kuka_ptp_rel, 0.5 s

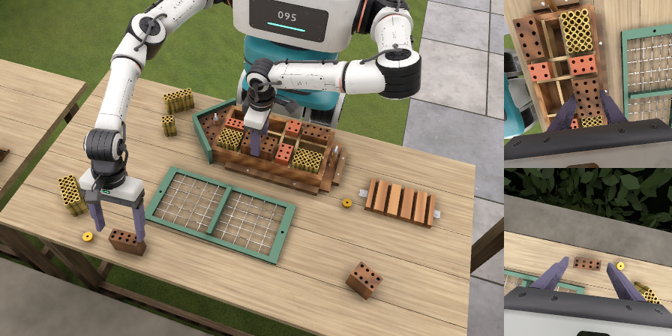R joints 98 12 -122 30 -62 67 10, 721 -234 107, 28 2 -96, 7 -100 0, 94. L joints 107 11 -108 110 101 -71 4, 346 -3 87, 0 0 -100, 100 -1 0, 55. Torso joints 390. Base. Camera 1034 201 1029, -53 -17 -83, -32 95 1

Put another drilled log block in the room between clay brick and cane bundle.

L: PTP_REL {A1 -1.36, A2 -0.37, A3 -1.08, A4 -0.20, A5 -1.64, A6 0.96, A7 0.43}
L: GRIP(66.5)
